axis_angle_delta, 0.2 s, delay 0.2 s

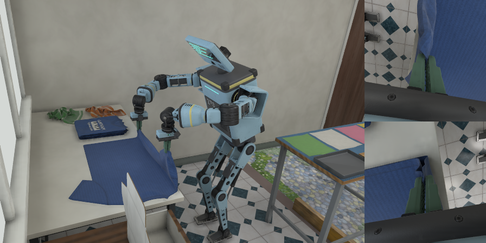R 547 -247 883, 1 0 -100, -100 3 -1, 4. L 551 253 979, 0 0 -100, 100 -2 0, 4. Base. Camera 1110 1524 1769, -41 -82 -40, -90 43 6

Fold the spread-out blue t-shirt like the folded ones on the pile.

right position: -0.6 0.0 -0.1; gripper: 0.5
left position: -0.6 0.0 0.0; gripper: 0.5
base: 0.4 0.0 0.0
